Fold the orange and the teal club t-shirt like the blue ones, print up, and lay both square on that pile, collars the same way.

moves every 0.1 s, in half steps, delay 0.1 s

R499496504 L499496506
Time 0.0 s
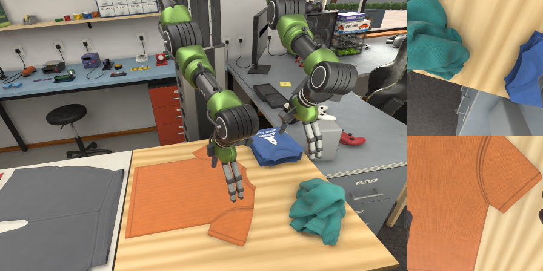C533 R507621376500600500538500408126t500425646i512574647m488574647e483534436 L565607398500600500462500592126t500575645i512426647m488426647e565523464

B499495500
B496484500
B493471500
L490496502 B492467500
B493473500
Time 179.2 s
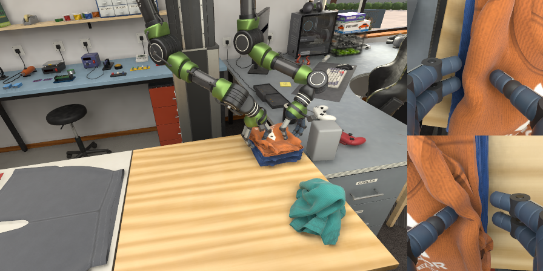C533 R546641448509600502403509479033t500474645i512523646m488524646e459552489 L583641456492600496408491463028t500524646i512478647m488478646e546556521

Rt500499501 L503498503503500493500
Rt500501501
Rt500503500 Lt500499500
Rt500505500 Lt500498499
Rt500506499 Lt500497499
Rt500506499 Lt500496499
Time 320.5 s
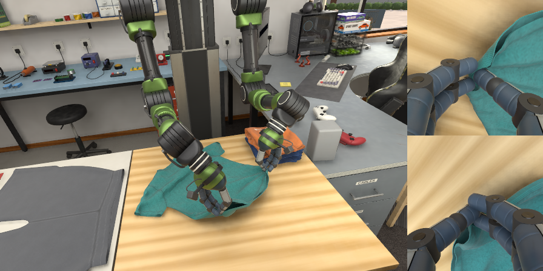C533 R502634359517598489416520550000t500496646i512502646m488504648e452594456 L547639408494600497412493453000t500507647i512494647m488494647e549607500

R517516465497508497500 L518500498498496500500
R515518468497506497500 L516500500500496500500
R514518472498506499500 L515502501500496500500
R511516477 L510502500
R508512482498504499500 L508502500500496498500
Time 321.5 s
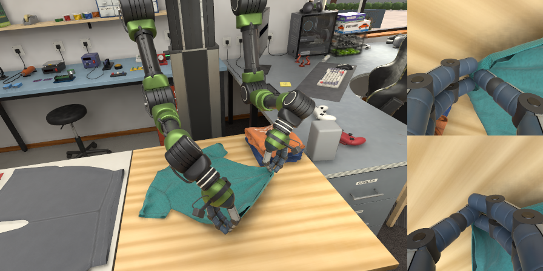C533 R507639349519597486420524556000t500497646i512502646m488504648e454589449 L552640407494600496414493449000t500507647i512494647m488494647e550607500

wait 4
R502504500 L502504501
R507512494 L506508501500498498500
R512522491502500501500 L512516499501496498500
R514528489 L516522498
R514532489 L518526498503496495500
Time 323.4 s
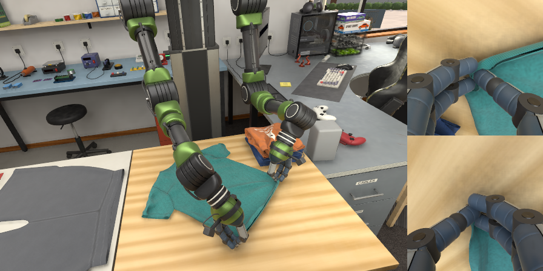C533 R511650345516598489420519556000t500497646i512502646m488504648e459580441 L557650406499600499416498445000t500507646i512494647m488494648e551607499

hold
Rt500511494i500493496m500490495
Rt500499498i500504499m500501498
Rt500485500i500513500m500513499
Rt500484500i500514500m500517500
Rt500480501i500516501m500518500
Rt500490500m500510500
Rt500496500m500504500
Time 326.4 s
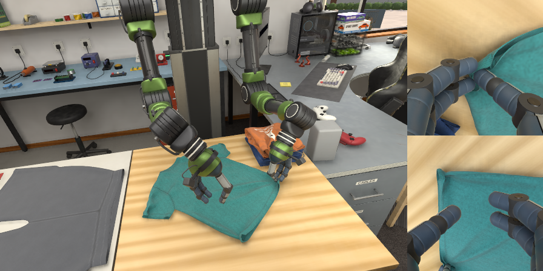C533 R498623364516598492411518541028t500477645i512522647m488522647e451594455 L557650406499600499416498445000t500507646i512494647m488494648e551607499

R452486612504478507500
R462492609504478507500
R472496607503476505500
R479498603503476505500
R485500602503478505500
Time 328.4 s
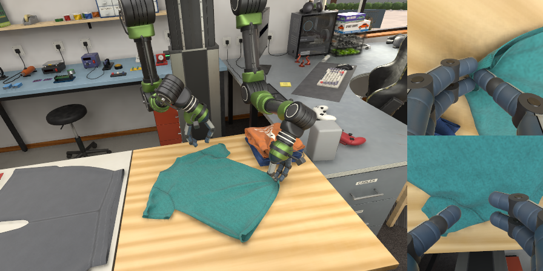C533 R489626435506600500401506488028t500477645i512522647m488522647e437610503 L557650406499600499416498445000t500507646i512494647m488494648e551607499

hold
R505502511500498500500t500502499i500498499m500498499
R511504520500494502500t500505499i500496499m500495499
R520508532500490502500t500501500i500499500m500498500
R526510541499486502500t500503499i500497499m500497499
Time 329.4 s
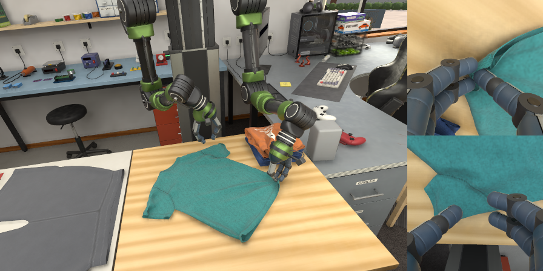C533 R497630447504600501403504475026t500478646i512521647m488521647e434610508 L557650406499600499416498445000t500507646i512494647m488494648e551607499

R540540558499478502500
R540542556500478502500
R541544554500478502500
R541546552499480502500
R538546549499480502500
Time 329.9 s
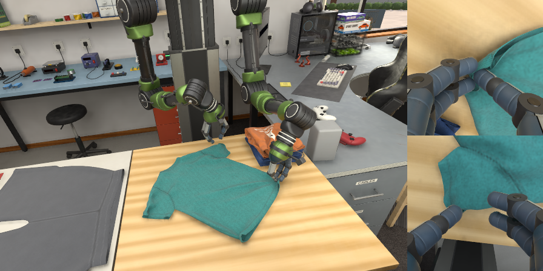C533 R505639458501600500408501461026t500478646i512521647m488521647e432610510 L557650406499600499416498445000t500507646i512494647m488494648e551607499

R532548540499484502500
R523550528500488500500
R512552518
R504550509
R501536504500498500500
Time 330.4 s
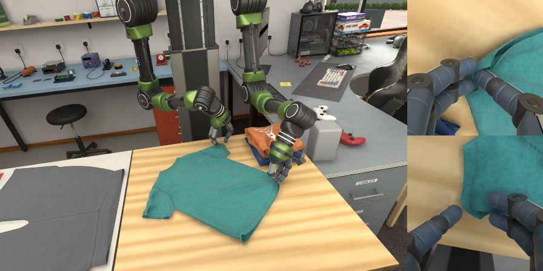C533 R510649464499600500412499452026t500478646i512521647m488521647e430610510 L557650406499600499416498445000t500507646i512494647m488494648e551607499

hold
hold
hold
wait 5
R496504499t500505500i500496500m500496500
R491504498
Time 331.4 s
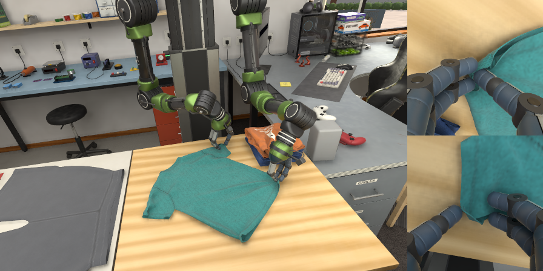C533 R511652464499600499412499452026t500478646i512521646m488521646e430610510 L557650406499600499416498445000t500507646i512494647m488494648e551607499

R489504496t500505500i500496500m500496500
R487502495t500505500i500496501m500496501
R487502495t500505500i500497501m500496501
R487502495t500505500i500497501m500497501
Rt500505500i500497501m500496501
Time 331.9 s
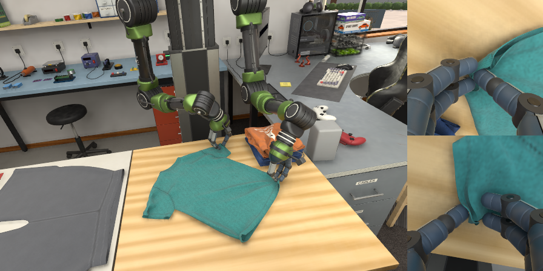C533 R509652463499600500412499452011t500486646i512513646m488513646e429610511 L557650406499600499416498445000t500507646i512494647m488494648e551607499

Rt500505500i500497501m500496501
Rt500505500i500497501m500496501
Rt500506500i500496501m500496501
Rt500506500i500496501m500495500
Rt500507499i500495500m500494500
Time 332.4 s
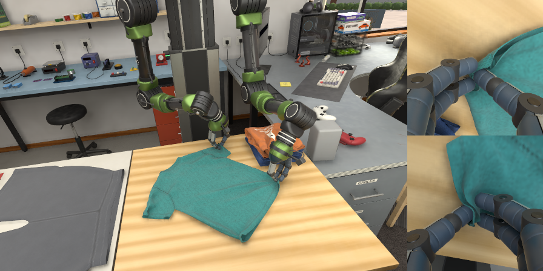C533 R508652463500600500412499452000t500492646i512508647m488508647e429610511 L557650406499600499416498445000t500507646i512494647m488494648e551607499

Rt500503498i500494499m500498499
Rt500507497i500495498m500495498
Rt500513494i500492496m500491496
Rt500517492i500489495m500488495
Rt500517492m500487495
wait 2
R495496497
R492488492
R487478487501502498500 L500498500500498500500
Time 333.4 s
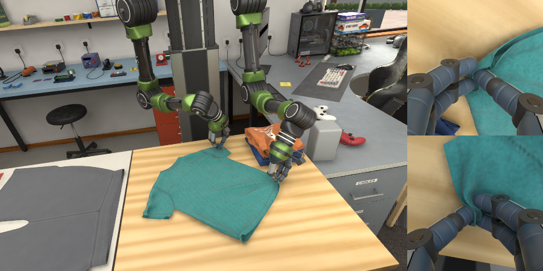C533 R508652462499600500412499452000t500493647i512506647m488506647e429610511 L557650406499600499416498445000t500507646i512494647m488494648e551607499

R486470485
R483464481 L498496499
R483462479500502498500 L496494499
R480460476501504498500 L496492499
R479460472501504498500 L498492499500498500500
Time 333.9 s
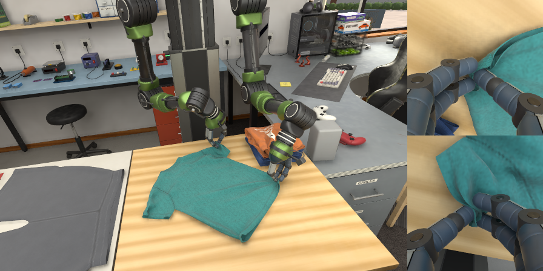C533 R505646459501600500412501453000t500493647i512506647m488506647e430610511 L556650405499600499417498444000t500507646i512494647m488494648e551607499

R477458470501504498500 L498490499
R474456467501504498500 L495488497
R471454466501506498500 L492482494500498500500
R471452462501508496500 L489476488500496500500
R468450458501510496500 L486470483
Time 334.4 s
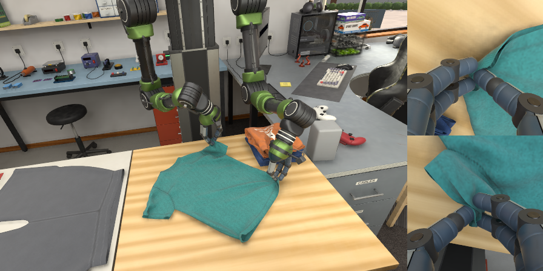C533 R500637452503600502410504456000t500493647i512506647m488506647e433610509 L555648404499600499418498443000t500507646i512494647m488494648e551607498

R465452457501512496500 L483468479501496498500
R465460455503512495500 L483470479501496498500
R467470456503512495500 L483476479501496498500
R476480469 L488484484
R486490485500506498500
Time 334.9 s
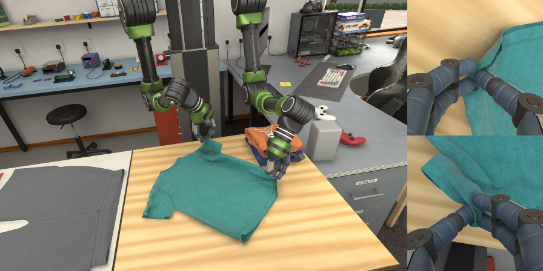C533 R493629443507600503407508463000t500493647i512506647m488506647e436610505 L552642400500600500419500441000t500507646i512494647m488494648e550605494

hold
L499498502
hold
hold
hold
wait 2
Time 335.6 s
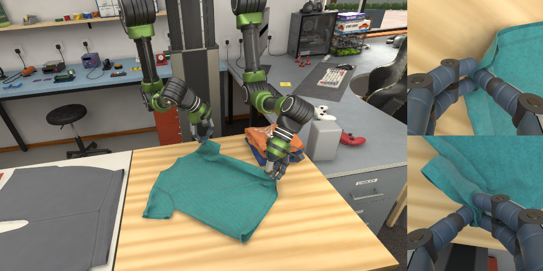C533 R492628441508600503407508465000t500493647i512506647m488506647e436610504 L552642399500600500419500441000t500507646i512494647m488494648e550605493

R489502488501504498500 L495500495501498498500
R478508474503506495500 L489500488501496498500
R469516462503510493500 L486502483503496495500
R466522459502512491500 L483502481503496495500
R468526460502512489500 L483504481503496495500
R469530462502512491500 L484504483503496495500
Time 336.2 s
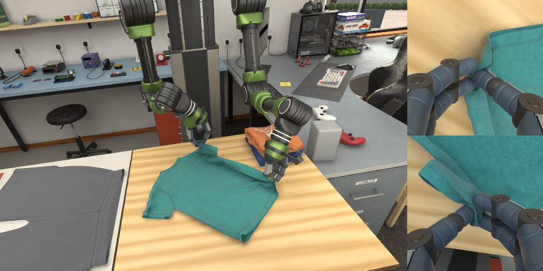C533 R489630436511599504406512469000t500493647i512506647m488506647e437610503 L550642397502600501421503439000t500507646i512494647m488494648e550604490

R471530466502510491500 L486506485
R474530467501508494500 L489506486503498495500
R476528469501508494500 L491508488
R477528470501506494500 L491508490503500495500
R477526472501506494500 L492510492
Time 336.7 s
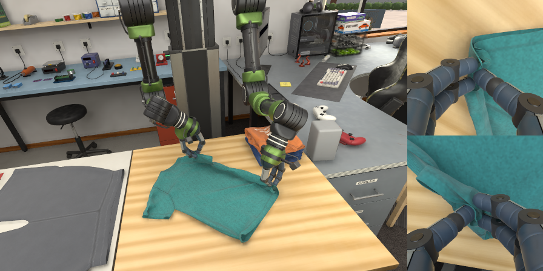C533 R483636429517598504405518476000t500493647i512506647m488506647e436610502 L547644393505600504422506438000t500507646i512494647m488494648e549603487

R480526476501506494500 L492510492
R483526479 L492510494501500498500
R483524481501506496500 L494510493501500498500
R486524483 L495508495503500497500
R486520485499504496500 L497508497
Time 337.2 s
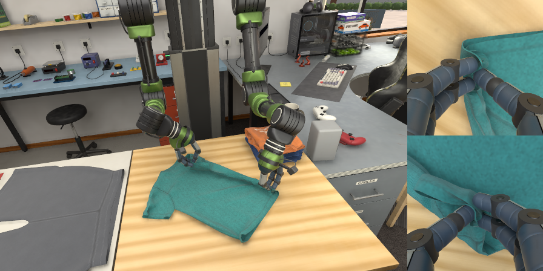C533 R479642423522598504405522480000t500493647i512506647m488506647e436610501 L546646391507600505422509438000t500507646i512494647m488494648e548602485

L498504499
R495506497
hold
hold
hold
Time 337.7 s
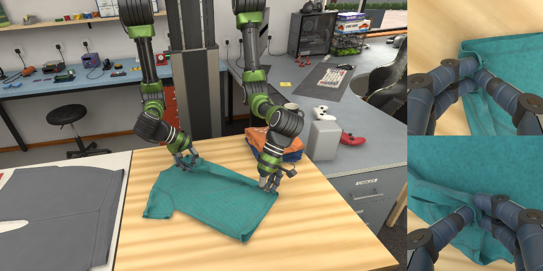C533 R477645421523597504405524482000t500493647i512506647m488506647e436610500 L545647391508599507422510438000t500507646i512494647m488494648e548602484

R499502496499500504500 L500502502498500500500
R496506493498500511500 L502502501
R495510489497500515500 L502504501497500503500
R495512489498500517500 L502504501495500505500
R495512489498500517500 L502506501495500505500
R495510489497500515500 L502506501495500505500
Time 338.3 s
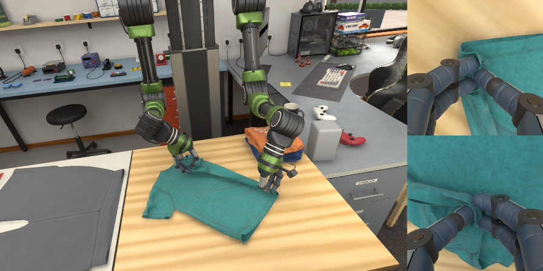C533 R477646419517599503403517481000t500494647i512506647m488506647e437610499 L546648391507600505422508438000t500507646i512494647m488494648e548602484

R496506493
hold
R498500500499500502500m500488494
hold
hold
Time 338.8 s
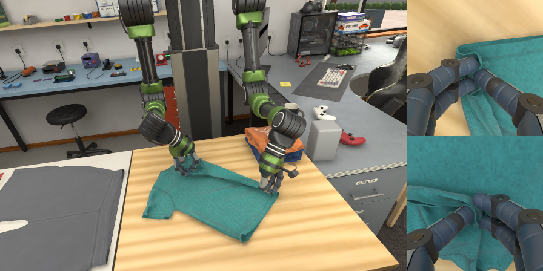C533 R476648418510599502402510481000t500494647i512506647m488506647e437610497 L546649390504600503422505438000t500507646i512494647m488494647e549602485

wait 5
R500502500500500502500
R500504500499500504500t500511494i500493496m500492496 L498500500500500502500t500489494i500507496m500509496
R500504498499500506500t500499497i500503498m500503498 L498502499499500502500t500501497i500497498m500498498
R497504497498500509500t500488499i500511500m500511499 L497502497t500511499i500489499m500489499
R496504491498500509500t500486500i500513501m500513500 L494502493497500503500t500514499i500487500m500487499
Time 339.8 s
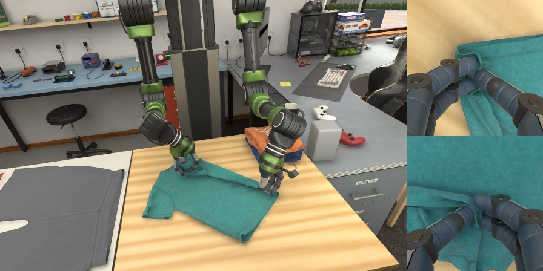C533 R476648418508600501402508481000t500493646i512507646m488506647e437610497 L546649390504600503422505438000t500507646i512493646m488493647e549602485

R494504485498500509500t500487501i500511501m500512501 L491500490t500513501i500489501m500488500
R492502475498500509500t500494500i500505500m500506500 L486500483497498505500t500506501m500494501
R490500467498500509500m500502500 L482500477497498505500i500498500
R489500460 L477502472
R488500456499500504500 L477500470497498503500t500499500m500501500
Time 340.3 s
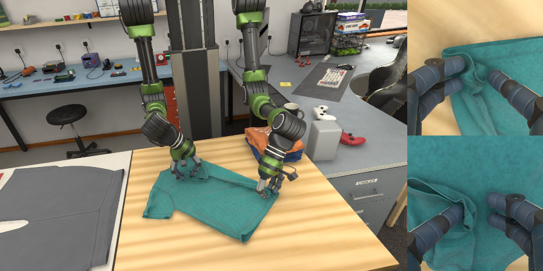C533 R474649414502600500402502481023t500479645i512519646m488519646e438609493 L544649387501600501422502437023t500521646i512481646m488480647e548602484

R488498456 L475498471
R488496458499502502500 L477496472498496500500
R489492461 L478492474
R489490463500504500500 L478490476
R488486468500504500500 L479486478500498500500
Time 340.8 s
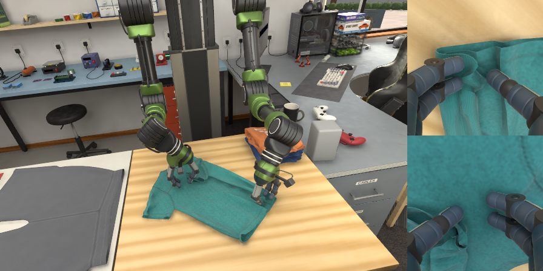C533 R472649405500600500402500482023t500479645i512519646m488519646e439608485 L539649381500600500423500436022t500520646i512481646m488480647e547599479

R487482472500504498500 L479482478498496500500
R487474478500506498500 L481474480
R488466482499506496500 L479468482499496502500
R488456484501508494500 L482456484
R489450486501508494500 L482450484497496503500
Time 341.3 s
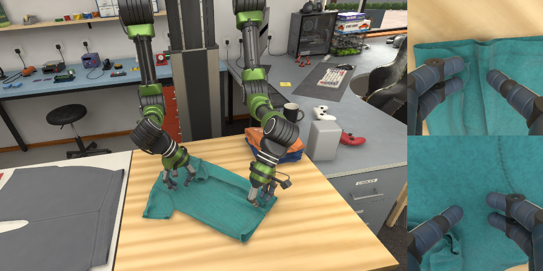C533 R470645399501600500401501485023t500479645i512519646m488519646e439607480 L535646377500600500425500434022t500520646i512481646m488481647e546597475

R488448491500510492500 L484446485497496503500
R488448494500510492500 L485448487497496503500
R491462498 L490460492
R496478499
hold
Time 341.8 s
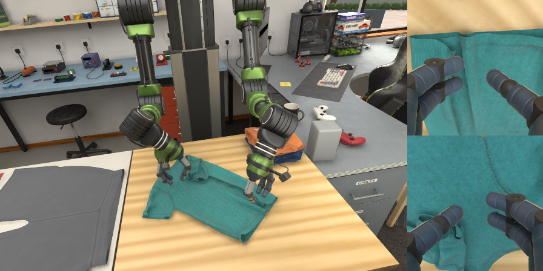C533 R467635396506600500401506491023t500479645i512519646m488519646e438606477 L532636373498600498426497432022t500520646i512481646m488481647e545595472

hold
L500498502
hold
hold
R503498514500502500500 L504498507
R504498526 L507500513
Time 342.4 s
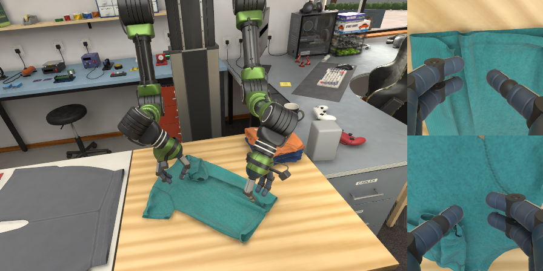C533 R467635396506600500401506492023t500479645i512519646m488519646e438606477 L531635373498600498426497432022t500520646i512481646m488481647e545595472

R509498541500504502500 L513502522502502500500
R512498551500506502500 L517504527501502498500
R517500558500506502500 L519508530501502498500
R521500563499506502500 L520512532501502498500
R527500564499506504500 L520518532503502497500
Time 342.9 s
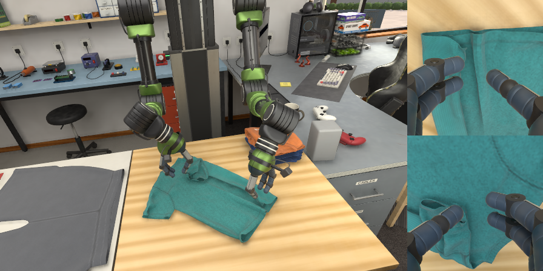C533 R469635405505600500400505495023t500479645i512519646m488519646e438607484 L534636377499600498426498433022t500520646i512481646m488481647e546597474

R531500565499508504500 L519520530
R540506565501508506500 L519528530
R546514563501508506500 L519534528
R546526555501506506500 L518538525
R541536544499506504500 L515544519
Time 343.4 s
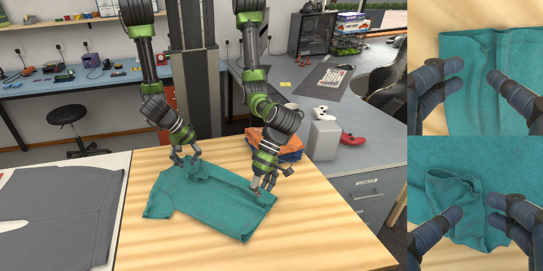C533 R477636417501600500400501500023t500479645i512519646m488519646e438610495 L538641383500600500425500434022t500520646i512481646m488481647e547600480

R529548528 L509542512
R518554514 L504540509
R507554504500500500500 L501534506
R502548500 L501528504
R500534492 L501516506
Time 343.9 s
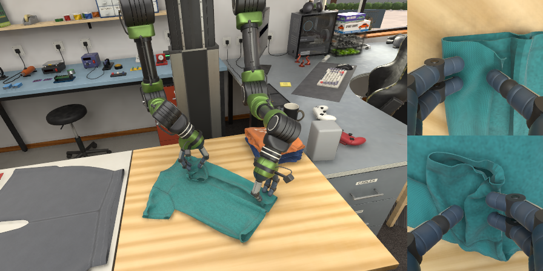C533 R482646422500600500400500502023t500479645i512519646m488519646e437610502 L540650385500600500425500434022t500520646i512481646m488481647e547601483

R501520485 L504508507
R501506477 L507502511
R500502473 L509500512
R501500469 L510500516i500500501
R501502469 L510500516
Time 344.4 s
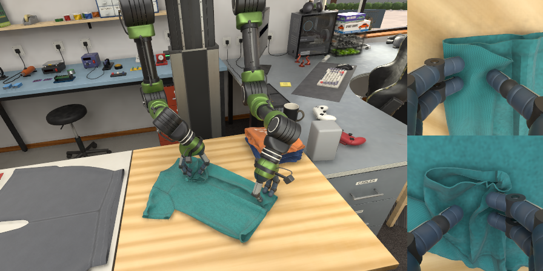C533 R482649418500600500400500502023t500479645i512519646m488519646e438610500 L541651387500600500425500434022t500520646i512481646m488481647e547602484

R501502467 L510500518
R500502463 L510498516t500500499
R501500461 L509500514i500499500
R500500457 L509496512m500499499
R500500457 L506478509
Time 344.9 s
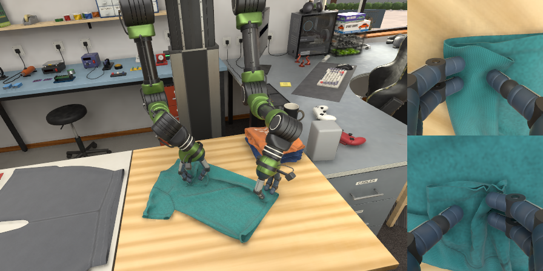C533 R482650410500600500400500502023t500479645i512519646m488519646e439609493 L543651390500600500425500434021t500520645i512482647m488481647e548603487

R498500457 L501458506m500499500
R497492462500502500500 L498442499
R496482464500506500500 L492438494t500500501
R493472469500510500500 L486440483500496500500
R489466470500512500500 L477446472499494502500
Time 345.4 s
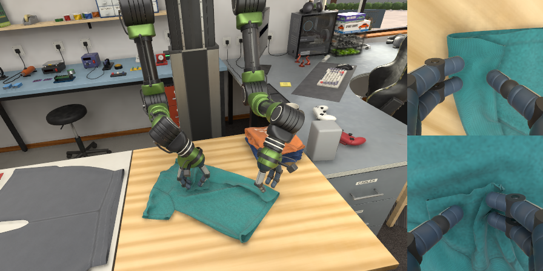C533 R482649402500600500400500504023t500479645i512519646m488519646e441608485 L543643390500600500425500434022t500520645i512481647m488480646e548603487

R485462473500514500500 L471454462499492502500
R479460472498518499500 L465464457499492502500
R471458474498522499500 L464474453499492502500
R465458475498524499500 L464482453499492502500
R462456476500526498500 L464488453496492501500
